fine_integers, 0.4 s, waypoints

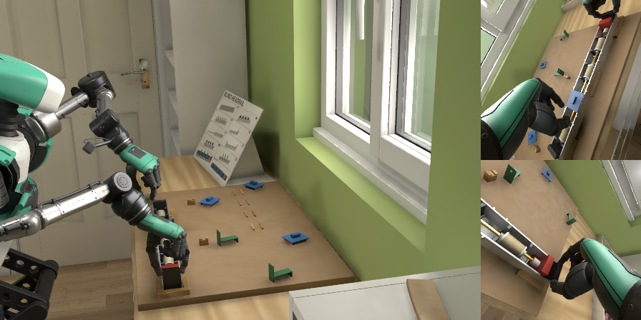R 490 -326 77, 0 -21 -98, 100 2 0, 21, tips 15 22 124, 15 71 125, 7 45 63, -10 43 56, -22 42 51. L 449 0 139, 8 12 -99, -82 57 0, 9, tips 15 -29 124, 15 -64 126, 7 -43 74, -10 -40 66, -21 -39 59. Base. Camera 457 -1504 686, 16 94 -30, 98 -18 -4
48965,-32583,7728,20925,21275,-2238,2079,1473,2199,12413,1506,7090,12542,665,4466,6317,-1008,4275,5584,-2197,4167,5051,44913,-23,13909,-14028,26712,1011,935,1480,-2928,12422,1503,-6409,12551,668,-4317,7434,-970,-3993,6605,-2133,-3870,5913,0,0,0

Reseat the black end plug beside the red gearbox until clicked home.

48962,-32191,7314,20550,20893,-2959,567,1560,3377,12196,1662,5821,12262,667,4422,6321,-1057,4226,5650,-2158,4169,5039,44891,-54,13928,-14026,26711,1010,911,1477,-2939,12423,1516,-6456,12482,656,-4347,7367,-974,-3984,6606,-2111,-3869,5907,0,-4,0
